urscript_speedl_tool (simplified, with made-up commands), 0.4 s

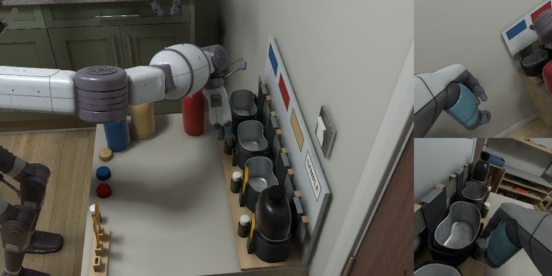R 84 1024 1036, 24 97 -1, -8 1 -100, 9, tips 22 36 153, 24 76 155, 9 55 79. L -129 818 1453, 15 99 2, -99 15 -7, 23, tips 21 -36 153, 29 -80 155, 5 -80 155. Base. Camera 1102, 1 70 71, 100 -1 0

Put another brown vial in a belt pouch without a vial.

right: speedl(in_tool([0.000, 0.000, -0.004, 0.00, 0.00, 0.00]), a=5)
right: rq_move(235)
right: set_thumb([-0.004, -0.029, 0.006])
right: set_index([-0.003, 0.026, 0.008])
right: set_middle([0.000, 0.000, 0.000])
left: speedl(in_tool([0.000, 0.000, 0.000, 0.00, 0.00, 0.00]), a=5)
left: rq_move(205)
left: set_thumb([0.000, 0.000, 0.000])
left: set_index([0.000, 0.000, 0.000])
left: set_middle([0.000, 0.000, 0.000])
set_base([0.000, 0.000, 0.000])
